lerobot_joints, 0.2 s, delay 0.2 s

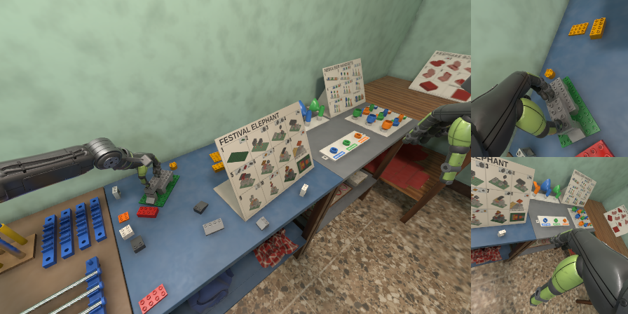R joints 92 67 -56 114 -101 96 -138, 451 -308 356, -1 0 -100, 100 1 -1, 96, tips 15 -12 123, 21 106 124, 4 106 125, -13 107 122, -28 104 102. L joints 86 71 -102 95 66 -42 36, 531 394 90, 0 -1 -100, -100 2 0, 46, tips 15 -16 125, 24 -77 126, 7 -78 126, -10 -40 66, -21 -39 60. Torso joints 399. Base. Camera 106 14 597, 75 13 -65, 17 -99 0
{"right_j1.pos": 91.6, "right_j2.pos": 66.8, "right_j3.pos": -55.6, "right_j4.pos": 113.6, "right_j5.pos": -101.4, "right_j6.pos": 96.4, "right_j7.pos": -138.3, "right_grip.pos": 100, "right_thumb_x.pos": 15.0, "right_thumb_y.pos": -12.0, "right_thumb_z.pos": 123.1, "right_index_x.pos": 21.1, "right_index_y.pos": 105.7, "right_index_z.pos": 124.2, "right_middle_x.pos": 4.0, "right_middle_y.pos": 106.3, "right_middle_z.pos": 125.3, "right_ring_x.pos": -12.5, "right_ring_y.pos": 106.7, "right_ring_z.pos": 121.6, "right_little_x.pos": -28.1, "right_little_y.pos": 104.4, "right_little_z.pos": 102.2, "left_j1.pos": 86.0, "left_j2.pos": 71.2, "left_j3.pos": -101.8, "left_j4.pos": 95.5, "left_j5.pos": 66.1, "left_j6.pos": -41.5, "left_j7.pos": 35.6, "left_grip.pos": 48, "left_thumb_x.pos": 15.0, "left_thumb_y.pos": -16.3, "left_thumb_z.pos": 124.6, "left_index_x.pos": 23.9, "left_index_y.pos": -77.1, "left_index_z.pos": 125.6, "left_middle_x.pos": 6.5, "left_middle_y.pos": -77.9, "left_middle_z.pos": 125.5, "left_ring_x.pos": -9.8, "left_ring_y.pos": -40.2, "left_ring_z.pos": 65.9, "left_little_x.pos": -21.1, "left_little_y.pos": -39.4, "left_little_z.pos": 59.7, "t1.pos": 398.6, "forward.pos": 0.0, "left.pos": 0.0, "turn_left.pos": 0.0}

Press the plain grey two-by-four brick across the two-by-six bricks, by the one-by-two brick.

{"right_j1.pos": 91.6, "right_j2.pos": 66.8, "right_j3.pos": -55.6, "right_j4.pos": 113.7, "right_j5.pos": -101.4, "right_j6.pos": 96.4, "right_j7.pos": -138.3, "right_grip.pos": 100, "right_thumb_x.pos": 14.9, "right_thumb_y.pos": -12.0, "right_thumb_z.pos": 123.1, "right_index_x.pos": 21.1, "right_index_y.pos": 105.6, "right_index_z.pos": 124.3, "right_middle_x.pos": 3.9, "right_middle_y.pos": 106.3, "right_middle_z.pos": 125.3, "right_ring_x.pos": -12.6, "right_ring_y.pos": 106.7, "right_ring_z.pos": 121.6, "right_little_x.pos": -28.2, "right_little_y.pos": 104.3, "right_little_z.pos": 102.2, "left_j1.pos": 85.7, "left_j2.pos": 68.7, "left_j3.pos": -101.5, "left_j4.pos": 92.3, "left_j5.pos": 66.9, "left_j6.pos": -41.6, "left_j7.pos": 34.5, "left_grip.pos": 37, "left_thumb_x.pos": 15.0, "left_thumb_y.pos": -20.1, "left_thumb_z.pos": 124.1, "left_index_x.pos": 23.4, "left_index_y.pos": -72.6, "left_index_z.pos": 125.1, "left_middle_x.pos": 6.5, "left_middle_y.pos": -72.8, "left_middle_z.pos": 125.0, "left_ring_x.pos": -9.8, "left_ring_y.pos": -40.1, "left_ring_z.pos": 65.8, "left_little_x.pos": -21.7, "left_little_y.pos": -39.5, "left_little_z.pos": 59.3, "t1.pos": 398.6, "forward.pos": -0.1, "left.pos": 0.0, "turn_left.pos": 0.0}
